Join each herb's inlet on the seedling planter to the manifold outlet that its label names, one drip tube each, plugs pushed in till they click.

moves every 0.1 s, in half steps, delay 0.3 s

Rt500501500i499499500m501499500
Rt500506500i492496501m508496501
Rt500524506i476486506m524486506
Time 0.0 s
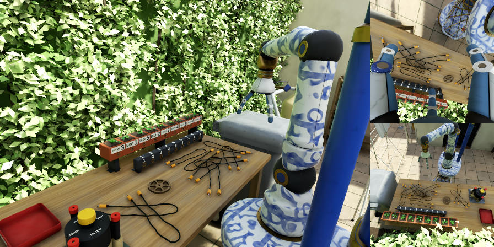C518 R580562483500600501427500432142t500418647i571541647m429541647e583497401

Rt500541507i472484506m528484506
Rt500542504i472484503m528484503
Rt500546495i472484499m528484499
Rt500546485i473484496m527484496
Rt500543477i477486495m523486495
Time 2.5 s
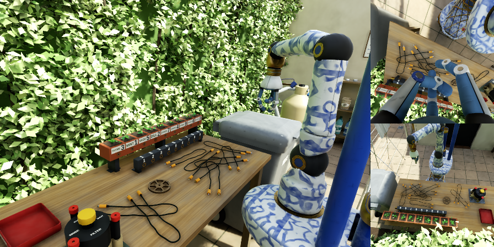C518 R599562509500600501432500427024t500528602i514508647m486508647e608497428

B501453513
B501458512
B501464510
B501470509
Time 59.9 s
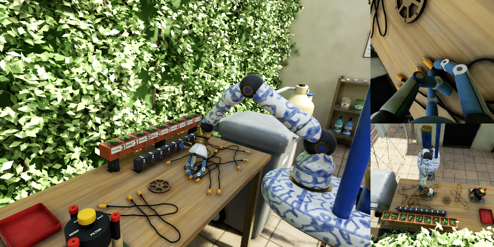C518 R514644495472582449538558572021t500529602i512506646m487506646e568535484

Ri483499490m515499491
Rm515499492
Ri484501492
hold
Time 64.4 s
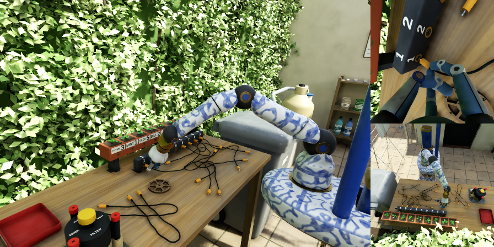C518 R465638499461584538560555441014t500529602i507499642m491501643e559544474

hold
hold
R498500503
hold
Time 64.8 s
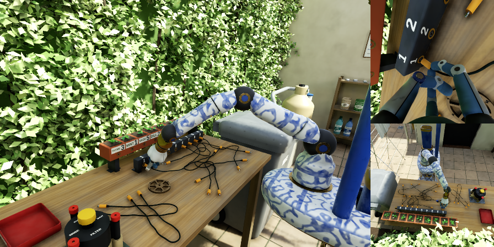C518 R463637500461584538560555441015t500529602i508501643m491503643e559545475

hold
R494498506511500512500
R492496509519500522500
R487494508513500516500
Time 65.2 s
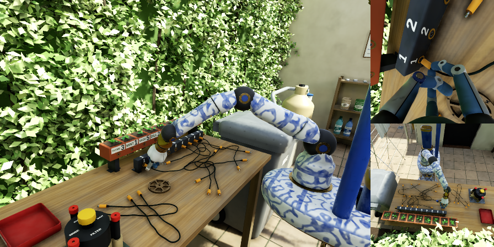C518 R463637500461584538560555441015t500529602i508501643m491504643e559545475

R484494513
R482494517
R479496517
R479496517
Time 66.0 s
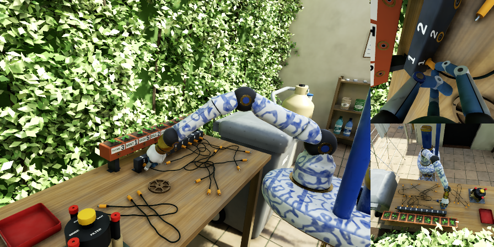C518 R460635502453576545554565446023t500529602i510511645m493513644e558545469

hold
hold
R481502518
R492508509
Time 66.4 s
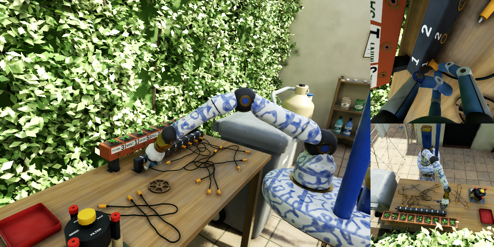C518 R459634502454577544554564445030t500529602i511517645m494519644e558546471

R504514501
R513516494
R517512492
R512506496i483495491m515493491
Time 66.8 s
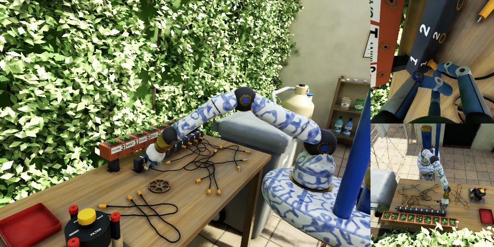C518 R460635502454577544554564445024t500529602i510512645m493514644e558545471

Ri486501493m517498491
Ri487502494
hold
Ri505503501m499502499
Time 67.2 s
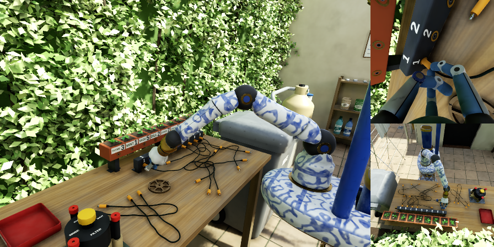C518 R463637501452576545553565446015t500529602i506501643m489503644e559543467

Ri513508501m490506499
Ri511507499m489506498
Ri513507500m488506498
Ri502502502m499502502
Ri498500503m505499504
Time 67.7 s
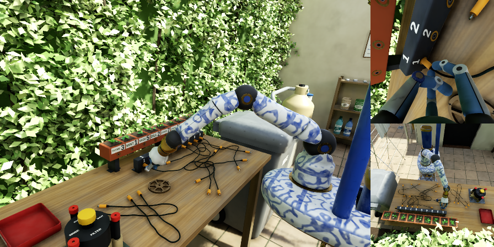C518 R463637501452575545553566446022t500529602i512505643m486506643e559543467

Ri494499503m509498503
Rm506498502
hold
Rm501500501
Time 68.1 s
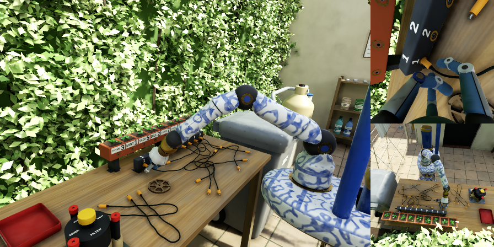C518 R463637500452575545553566446030t500529602i517508645m482509645e559542467

hold
hold
R521474483500494500500
R544448470500484500500
R566442484501462498500
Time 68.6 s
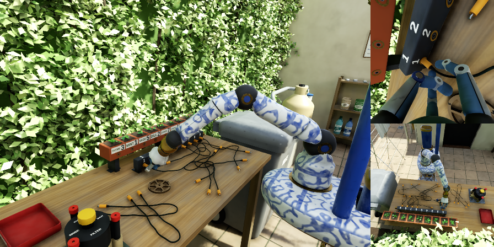C518 R463637500452575545553566446024t500529602i514508646m486508646e559542467

R579456507499440497500
R580478527498430496500e559438506
R573494542498426496500e536468515
R560500557499422497500e525492560
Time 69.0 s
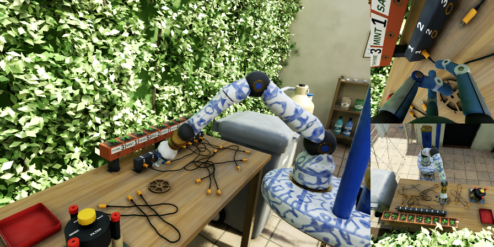C518 R473627497444575535563566459024t500529602i513508646m486508646e567529466

R555504573499420497500
R541504583499418497500
R529506589501418496500
R521512594501428496500
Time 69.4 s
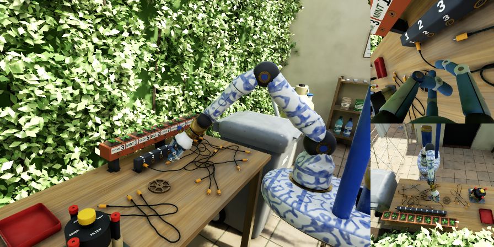C518 R487625507436577500577564500024t500529602i513508646m486508646e577521472

R515520589499442497500
R505534561500462500500
R498546528499484502500
R494532508499496502500
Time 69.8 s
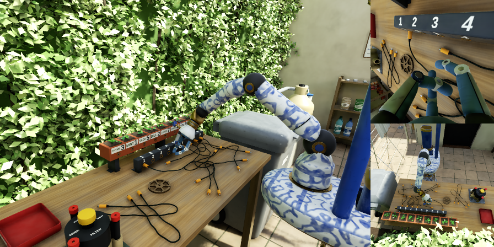C518 R493627525448579467566561543024t500529602i513508646m486508646e573534492

hold
hold
hold
hold
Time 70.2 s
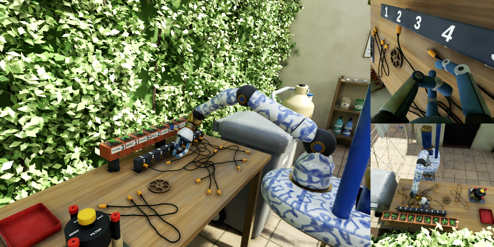C518 R493635531453579460560562551024t500529602i513508646m486508646e570548502

hold
R492508494514502500500
R483514489530506498500
R481516485538508497500
R485518487538508497500
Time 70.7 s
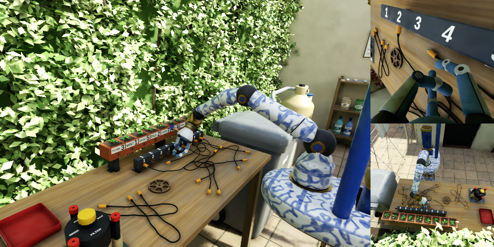C518 R493635531453579460560562550024t500529602i513508646m486508646e570548502

R483520489531506497500
R484522492521504497500
R487524494510502499500
R492522497504500501500
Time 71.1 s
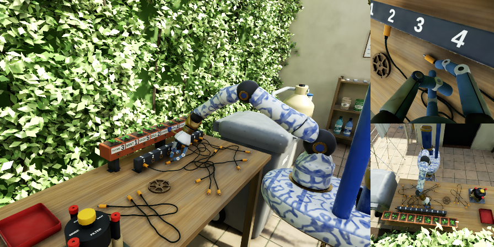C518 R489639528452586483564547561024t500529602i513508646m486508646e568541491

R496514499
Rm498503502
Rm495506504
Rm492509506
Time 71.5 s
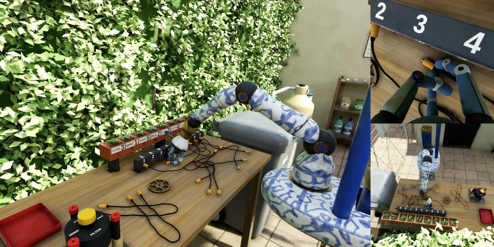C518 R486643528453588493565540564022t500529602i513508646m488506645e565542487

Ri490494498m499504504
Ri480488486m506498500
Ri478487484m521489485
Ri478489482
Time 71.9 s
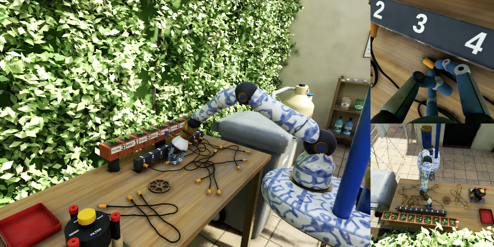C518 R486644528453588493565540565021t500529602i513508646m489505645e565542487

Ri477493481m519493485
Ri476497482m518497488
Ri476498483m518499489
Ri477498484
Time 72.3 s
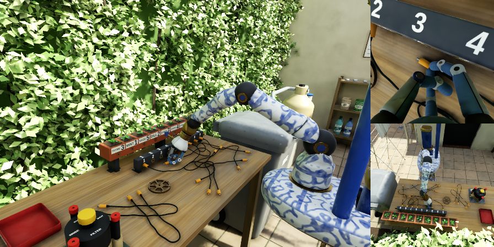C518 R486645528453588493565540565014t500529602i507497641m492499643e565543487

hold
hold
hold
R500470500
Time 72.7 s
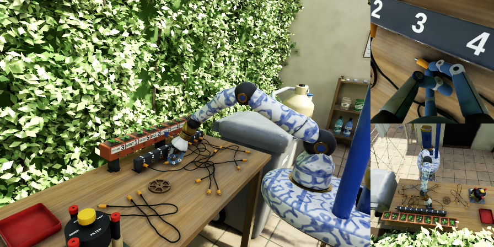C518 R486644527453588493565540565014t500529602i506497640m491497642e565543487

R503438499
R505418496
R506412494e517456471
R511414491
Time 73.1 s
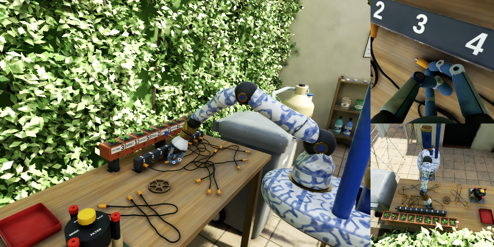C518 R486642528453588493565540565014t500529602i505497640m491497642e565541486

R515426488
R509456494
hold
hold
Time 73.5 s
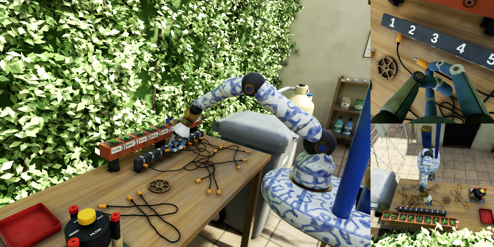C518 R487623526452588493565540565014t500529602i505497640m491497642e570531481

hold
B500499500
B500491500
B501477500
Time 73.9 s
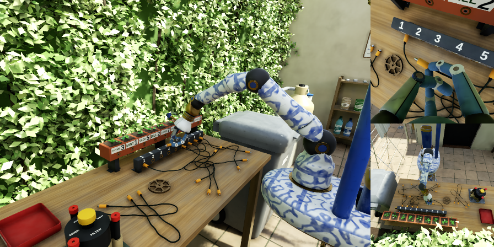C518 R489618525453588493565540565014t500529602i506497640m491497642e572528479

B502466500
B502465500
B502474500
hold
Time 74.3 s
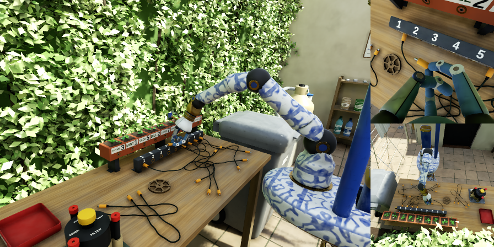C518 R491618529453588493565540565014t500529602i505497640m491497642e574528483

hold
hold
hold
hold
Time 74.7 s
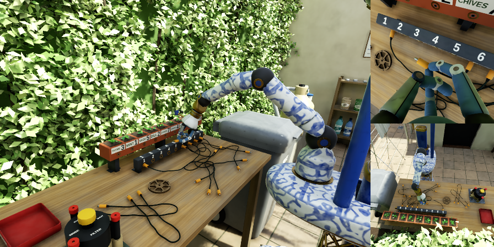C518 R498618539452588492565541564014t500529602i506497640m491497642e581528492

hold
hold
R505498503
R528492519500504507500
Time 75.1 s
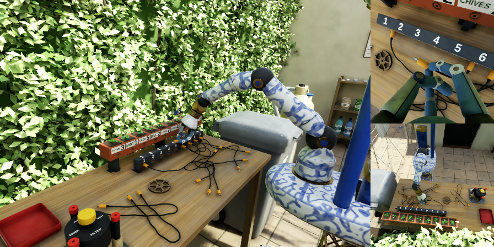C518 R497618538453588493565540565014t500529602i506497640m491497642e580528492

R554488538500512514500
R572492551497528522500
R579500558497546527500
R580504563499558526500
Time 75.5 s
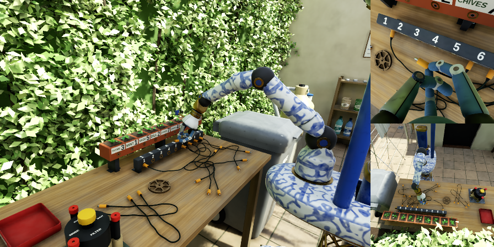C518 R500617540451587493565542564014t500529602i506497640m491497642e583526493

R576506566500564522500e545472511
R569508570498568513500
R557508572496568507500
R539504560493552503500
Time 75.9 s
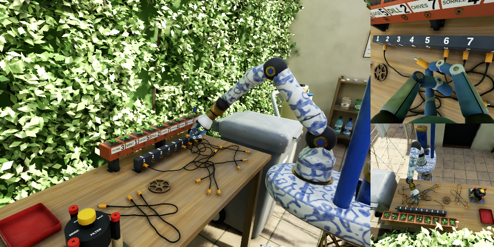C518 R516616554436576511572556541014t500529602i505497640m491497642e596517499

R523502544493536500500
R516502537492530497500
R514500536492528497500
R512500539491526499500e505508521
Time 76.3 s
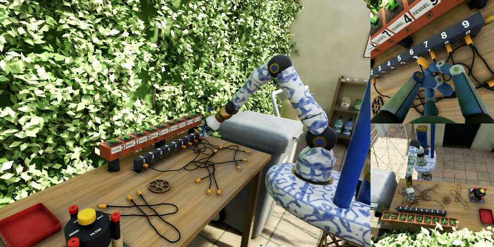C518 R529618569442572537579562503013t500529602i504499640m491496641e599515499

R512502544488524497500e458520484
R512502544484524494500e430532465
R511502541482524495500
R513502545482524495500
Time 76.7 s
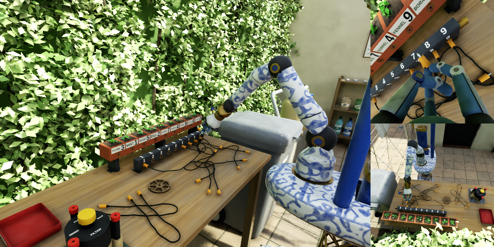C518 R533619578452576544578560482013t500529602i503500640m490496642e601516504

R504506558477526494500
R491512574469528496500
R478518572471522497500
R470520555482510498500
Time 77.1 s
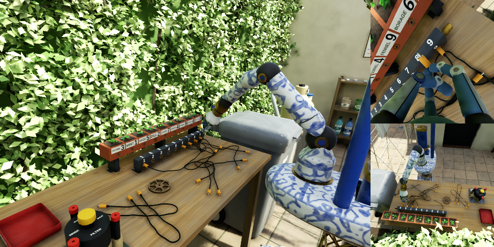C518 R535619588462583541575553461012t500529602i503500640m490496642e587524499

R473512530491502499500
R486504510
R496500502501500503500
R500498500
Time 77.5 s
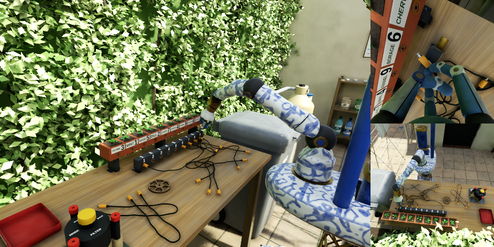C518 R531623601471591528570541441012t500529602i503500640m490496642e579543511

hold
hold
R500498500499498502500
R498498503499490502500
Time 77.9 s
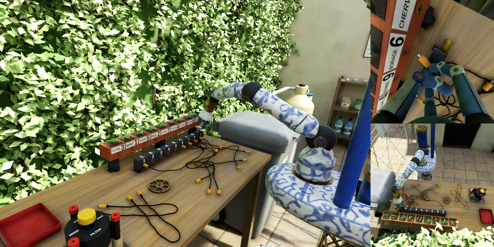C518 R529624603471592527570540440012t500529602i503500640m490496642e579546513

R497498508497480501500
R497498508496472502500
R497498508496470502500
R498498506496472502500
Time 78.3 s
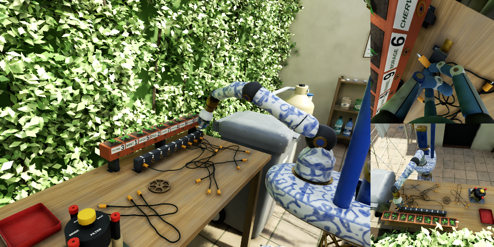C518 R529624603469592526571540442012t500529602i503500640m490496642e580546514

R498498506496474502500
R497498505496478502500
R497500505496484502500
R499500504497490501500
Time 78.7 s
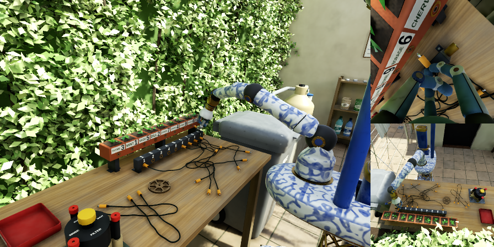C518 R528624604464592516582539458012t500529602i503500640m490496642e584549521

hold
hold
hold
hold
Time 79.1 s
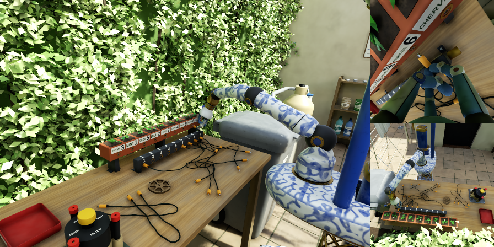C518 R528624605462592509586539468012t500529602i503500640m490496642e587554527

R493502500
R486504503
R487504506
R490500508
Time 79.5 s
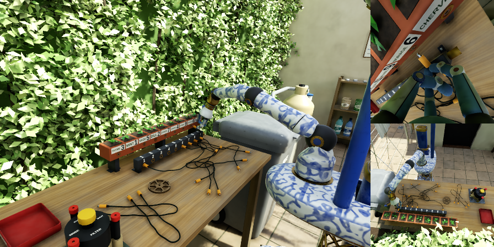C518 R528624605462592509586539468012t500529602i503500640m490496642e587554527

R489498509
R489498509
R493498507502500501500
R494494506
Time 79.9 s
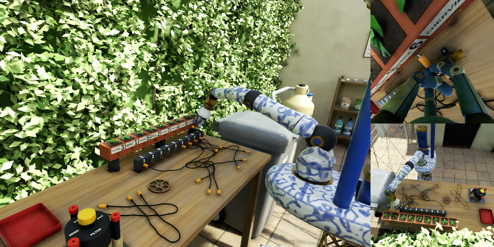C518 R525624606462592508586539468012t500529602i503500640m490496642e587558529

R492492504
R494490506
hold
hold
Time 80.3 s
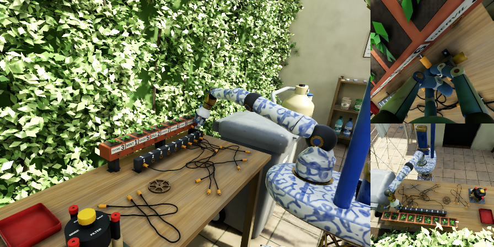C518 R523624607462592509586539468014t500529602i500504640m488498643e588562531

hold
hold
hold
hold
